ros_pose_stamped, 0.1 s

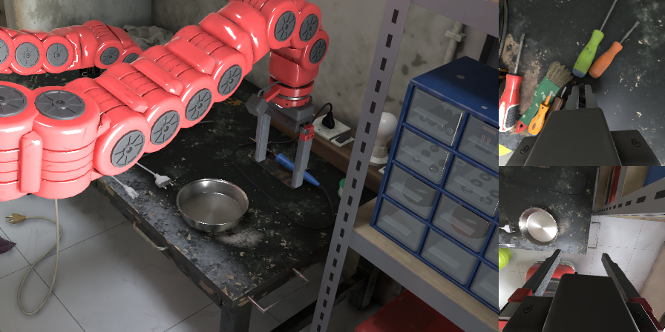R 651 -257 237, 0 0 -100, 0 -100 0, 80. L 731 241 17, 31 19 -93, 51 -86 -1, 12. Camera -15 -830 858, 59 56 -58, 74 -67 10
right_pose: {position: {x: 0.6515, y: -0.2572, z: 0.2374}, orientation: {x: -1.000, y: 0.001, z: 0.001, w: 0.000}}
right_gripper: {position: 0.0800}
left_pose: {position: {x: 0.7314, y: 0.2413, z: 0.0172}, orientation: {x: -0.949, y: -0.258, z: -0.175, w: 0.050}}
left_gripper: {position: 0.0115}

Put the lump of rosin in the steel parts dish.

right_pose: {position: {x: 0.6514, y: -0.2572, z: 0.2373}, orientation: {x: -1.000, y: 0.001, z: 0.001, w: 0.001}}
left_pose: {position: {x: 0.7312, y: 0.2417, z: 0.0204}, orientation: {x: -0.949, y: -0.258, z: -0.174, w: 0.050}}
left_gripper: {position: 0.0080}
